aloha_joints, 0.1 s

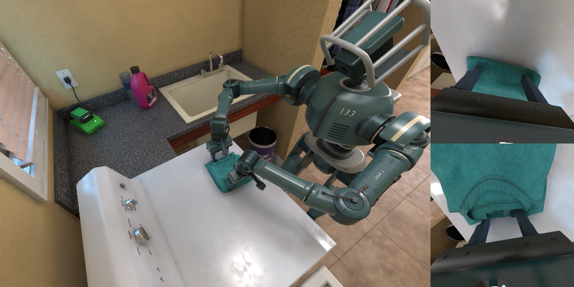R joints 79 44 -80 96 -99 95 -39, 488 -219 953, 1 -4 -100, 100 0 1, 57. L joints 82 12 -84 79 -91 77 156, 489 -58 960, -1 -30 -95, 100 0 -1, 86. Torso joints 413. Base. Camera 761 340 1686, -29 -64 -71, -87 48 -8
[1.432, 0.203, -1.470, 1.378, -1.589, 1.340, 2.723, 0.78, 1.383, 0.770, -1.400, 1.676, -1.736, 1.652, -0.680, 0.52, 0.413, 0.000, 0.000, 0.000]

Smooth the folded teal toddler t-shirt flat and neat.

[1.427, 0.202, -1.474, 1.376, -1.594, 1.335, 2.723, 0.78, 1.381, 0.774, -1.401, 1.671, -1.732, 1.652, -0.689, 0.52, 0.413, 0.000, 0.000, 0.000]
